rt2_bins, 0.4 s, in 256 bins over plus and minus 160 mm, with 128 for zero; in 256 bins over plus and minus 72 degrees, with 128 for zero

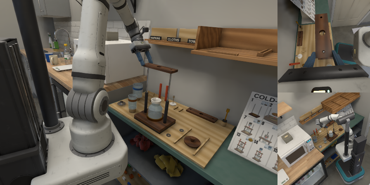R 416 226 349, 17 -55 -82, -96 -29 -1, 55. Base. Camera -2 -472 520, 43 81 -40, 89 -46 4

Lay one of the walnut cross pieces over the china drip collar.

0 128 128 114 128 128 128 154 128 128 128
